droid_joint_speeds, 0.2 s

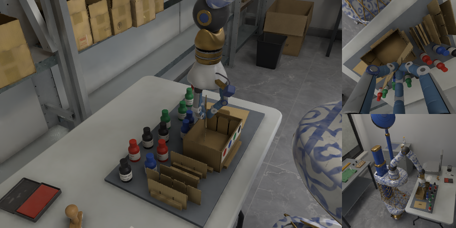R joints -11 33 2 120 -2 27 -23, 444 86 711, 1 0 -100, 80 60 1, 0, tips 0 -9 145, 6 4 143, -6 4 143. Torso joints 412. Base. Camera 90 579 1147, 56 -59 -59, -73 -68 -3

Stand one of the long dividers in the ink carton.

[-0.03, 0.04, -0.14, -0.02, 0.18, -0.02, 0.36, 1.00, 0.000, 0.000, 0.000, 0.000, 0.000, 0.000, 0.000, 0.000, 0.000, 0.000, 0.000, 0.000, 0.00]
